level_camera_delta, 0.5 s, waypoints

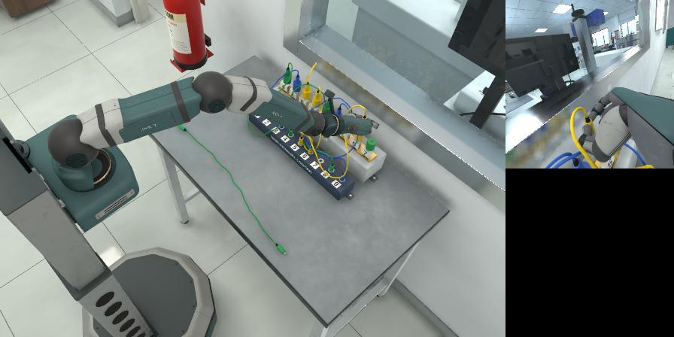R 344 1110 949, 40 56 73, 87 0 -49, 3, tips 18 34 106, 18 58 108, 6 45 63. Base. Camera 2125, -1 82 57, 100 1 0

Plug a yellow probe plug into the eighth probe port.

R500519499500500500497t500503499i501496498m500499502 B500500500
